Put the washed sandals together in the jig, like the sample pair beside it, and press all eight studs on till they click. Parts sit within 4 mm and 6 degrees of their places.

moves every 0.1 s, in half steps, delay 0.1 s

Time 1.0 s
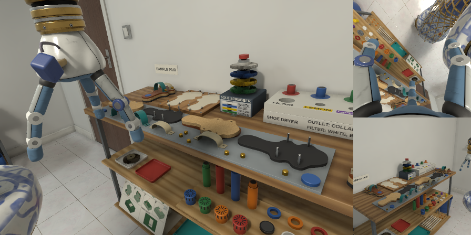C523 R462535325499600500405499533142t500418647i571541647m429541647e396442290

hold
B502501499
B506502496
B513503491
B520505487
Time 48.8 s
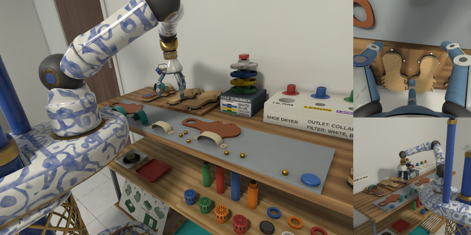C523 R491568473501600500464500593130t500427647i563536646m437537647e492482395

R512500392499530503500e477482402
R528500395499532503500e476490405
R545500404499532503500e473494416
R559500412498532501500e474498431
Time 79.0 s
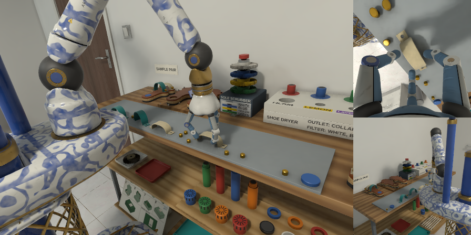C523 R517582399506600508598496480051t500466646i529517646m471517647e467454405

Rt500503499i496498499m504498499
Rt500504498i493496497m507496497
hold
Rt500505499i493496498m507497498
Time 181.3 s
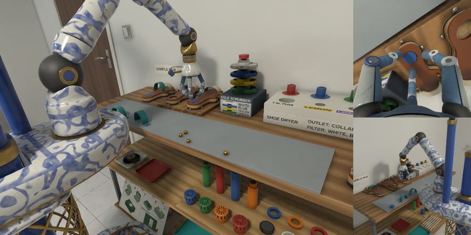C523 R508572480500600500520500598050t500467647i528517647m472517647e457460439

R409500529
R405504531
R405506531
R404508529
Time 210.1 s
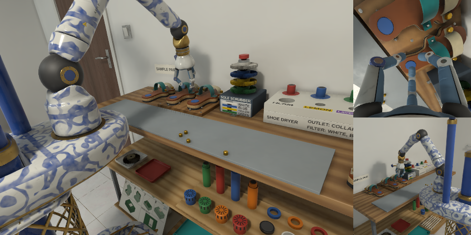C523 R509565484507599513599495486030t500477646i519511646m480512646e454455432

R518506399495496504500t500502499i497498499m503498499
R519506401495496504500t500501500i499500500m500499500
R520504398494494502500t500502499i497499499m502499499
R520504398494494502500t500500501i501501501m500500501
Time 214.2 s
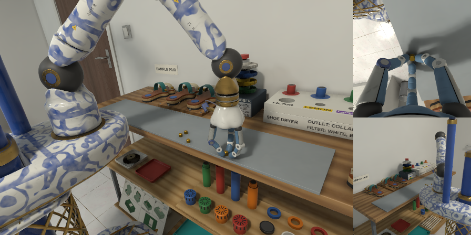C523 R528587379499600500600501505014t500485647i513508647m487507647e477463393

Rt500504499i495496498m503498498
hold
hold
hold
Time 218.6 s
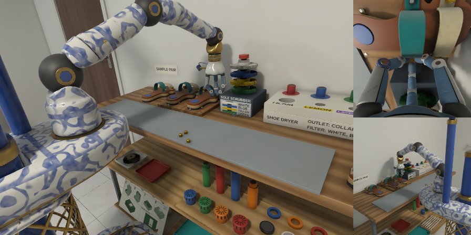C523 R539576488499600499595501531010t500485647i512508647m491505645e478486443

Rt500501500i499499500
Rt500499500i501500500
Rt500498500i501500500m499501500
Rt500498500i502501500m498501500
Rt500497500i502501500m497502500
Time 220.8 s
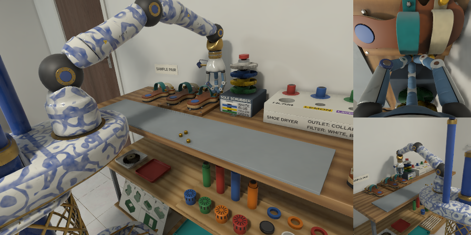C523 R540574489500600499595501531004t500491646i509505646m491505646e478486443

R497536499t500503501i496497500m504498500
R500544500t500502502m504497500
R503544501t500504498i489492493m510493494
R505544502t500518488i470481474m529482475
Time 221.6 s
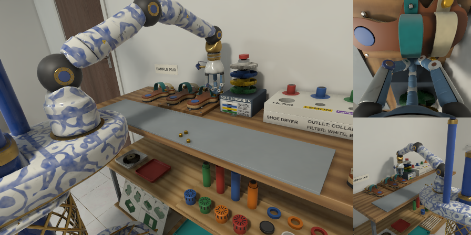C523 R539575489500600500595500531000t500499642i505505646m495505646e478486443

R506496500
R506486500t500495505i501499501m498499501
R502484499
Rt500498504i501498500
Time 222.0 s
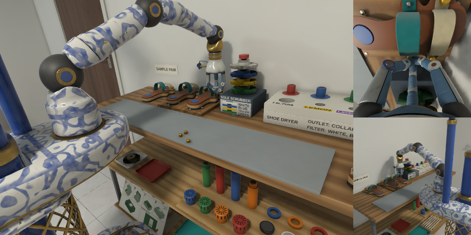C523 R540573489499600499595501531000t500496644i506505647m493505647e478486443

Rt500505497i487491492m512492492
Rt500521484i468480472m531481473
Rt500533471i457474449m542475451
Rt500535468i457474443m543474445
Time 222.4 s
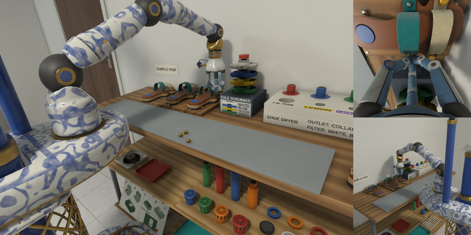C523 R540573489500600499595501531000t500496644i505504647m495504646e478486443

Rt500531473i459476451m540476453
Rt500526479i464479461m535479463
Rt500520485i469482470m530482472
Rt500514489i475486478m524486480
Rt500508494i482490487m517491488
Rt500503497i490495493m509496494
Rt500498500i497500498m502500499
hold
Rt500498500i497500498m502500499
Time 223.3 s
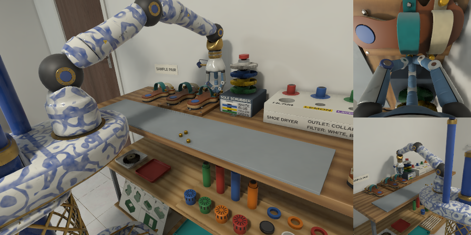C523 R540573489500600499595501531000t500492644i507504647m494504646e478486443

R499500498t500495501i502502500m497503500
R499500496t500489502i510507501m490507501
R498500494t500487501i512508501m488508501
R498498494t500492501
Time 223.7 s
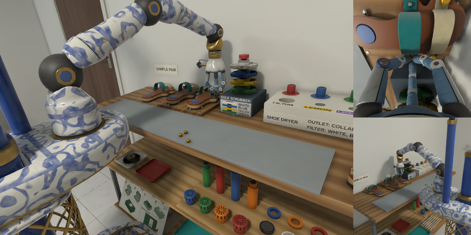C523 R540573488499600499595501531018t500482646i514509647m486510647e478485443

R499498496i505502500m495502500
R499502496m499500500
R499510498t500501500i500499500m500499500
R499516498
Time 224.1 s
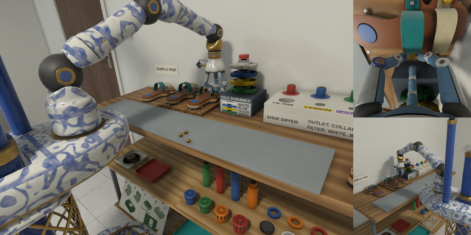C523 R540574487500600499595501531027t500479646i518511647m482512647e478484442

R500518500m501499500
R502514499i499499499
hold
Rt500501500m501499499
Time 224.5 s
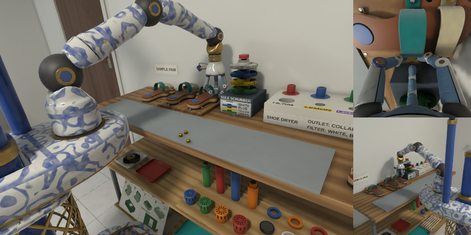C523 R540577487500600499595501531024t500480646i517510646m483510647e479486443

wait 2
Rt500503500i497498500m503497500
Rt500504500i496498500
Rt500504500i496498500m504498500
Rt500504500i496497500m504498500
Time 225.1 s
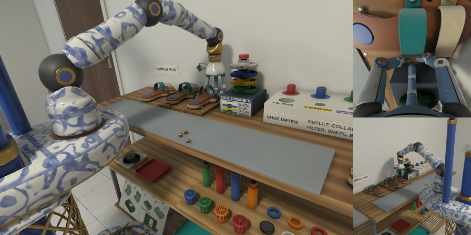C523 R540577487500600499595501531016t500484646i514509647m486508646e479486443

Rt500502500i498498500m502499500
Rt500501499i497498498m502499499
R498500501
Rt500503499i495497498m503498499
R497498503
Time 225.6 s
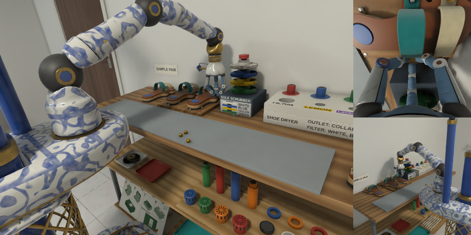C523 R540577487500600499595501531013t500485646i513509646m489506646e479486443

R497496503
R498494501i497495498
R500490500
R500488500
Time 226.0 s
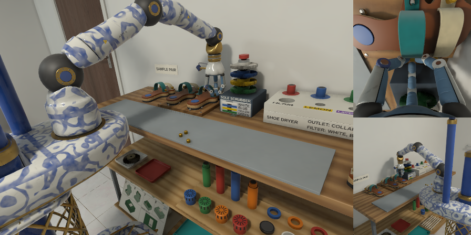C523 R539576488499600499595501531010t500485647i512508647m491505645e478485443

hold
Rt500502499i498499499
hold
Rt500501500
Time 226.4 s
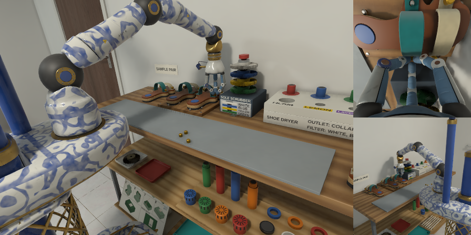C523 R539575488500600499595501531006t500488645i510505645m491505645e478485443

R500494500i499500500
R497480499t500496501i502502501m497502501
R492466494500502500500t500492501i507504501m492505501
R477454482500506500500t500491501i509505501m490506501
R458452470500510500500
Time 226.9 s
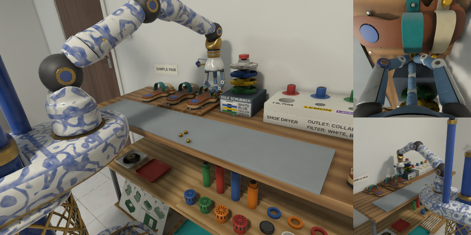C523 R538570487500600499595500530016t500483646i513508646m487508646e475479441

R438464454500514500500t500497500
R425478441500518500500
R421490436499520503500t500499500
R423496431499520503500
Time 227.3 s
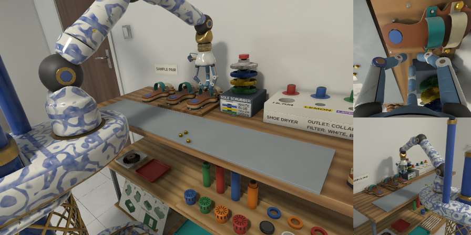C523 R524563476501600500598499519027t500479646i519510646m481511646e463461433

R434500423499520503500
R442500416499520503500
R452500411498520501500
R461500405498520501500
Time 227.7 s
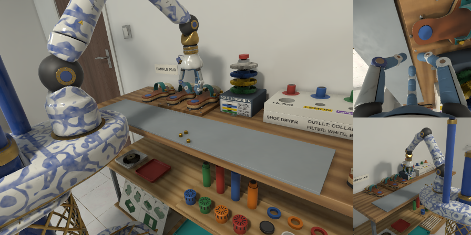C523 R510563459500600500600500503027t500478647i519510646m481511646e453450423

R469500403499520503500
R477504402499518503500
R482512405498516501500
R485524412498514501500
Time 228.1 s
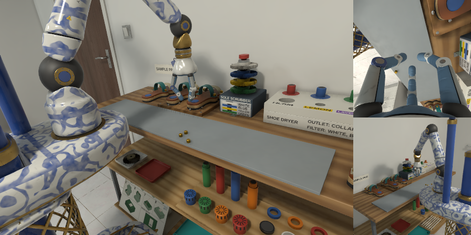C523 R503564437500600500599500489028t500478647i519510646m481511646e448445414

R487542426498512501500
R491554444500510500500
R494562464500506500500
R497560478498504501500
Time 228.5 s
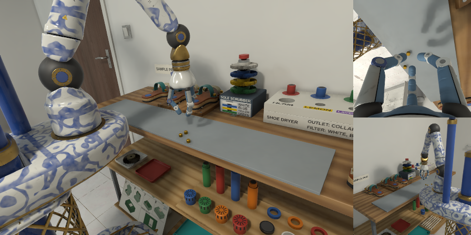C523 R501574423500600500598501480028t500478647i519510646m481511646e453447412

R499546490
R499528498
R500512500
R500502500
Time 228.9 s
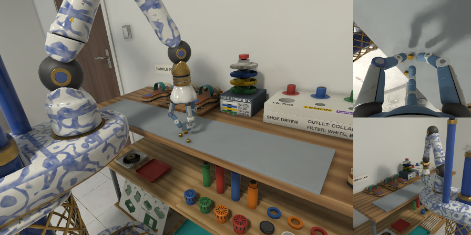C523 R500582421499600500598501479028t500478647i519510646m481511646e458450414

hold
hold
R502510499
R501520497
R500522500
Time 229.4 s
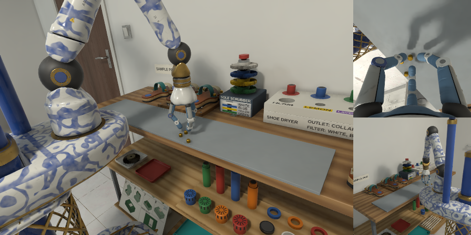C523 R500584420499600499598501479028t500478647i519510646m481511646e461452414

R500516500
R500508500
R500502500
hold
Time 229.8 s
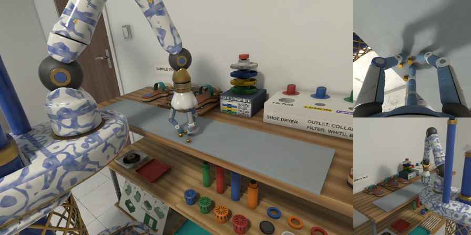C523 R500587420499600500598501479027t500478646i519510646m481511646e462453415

hold
Ri500501500
Rt500505500i496498500m504497500
Rt500510500i492496500m509495500
Rt500503499i497498499m503498499
Rt500502499i496498499m504498499
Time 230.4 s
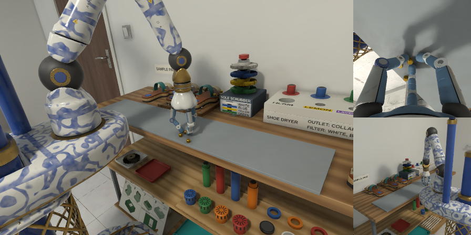C523 R500587420499600500598501479015t500485646i514508646m486508647e462453415

Rt500503499i496498499m503498499
Rm504498499
hold
hold
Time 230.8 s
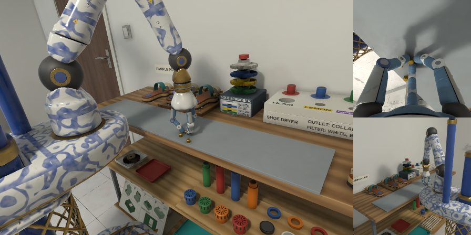C523 R500587420499600500598501479011t500486646i510506645m488508646e462453415

Rm502497499
R500492500
R500478500
R500458506500504500500
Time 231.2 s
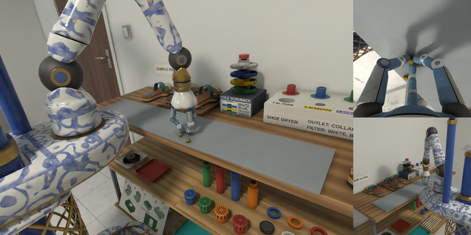C523 R500585420499600500598501479011t500486646i510506645m488508646e461452414

R500438517500510500500
R500432538500520500500
R501438565500534500500
R502454586500546500500
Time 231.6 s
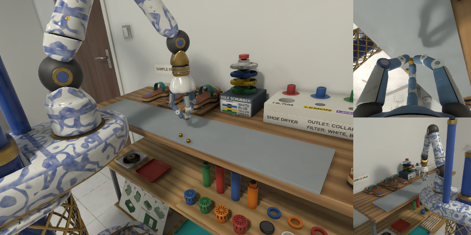C523 R500571429500600500593500464011t500486646i510506645m488508646e450446416

R502476599500554500500
R504492604501556502500
R507498606503556501500
R509500605502556499500
